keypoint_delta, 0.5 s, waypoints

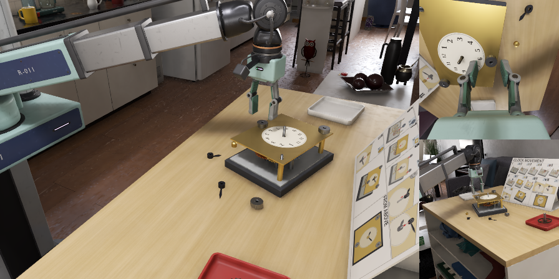R 123 357 763, 0 100 0, -77 0 64, 42. Base. Camera 489, -1 50 87, 100 1 0

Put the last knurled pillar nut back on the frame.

R484499398512500558488500444 B500500500
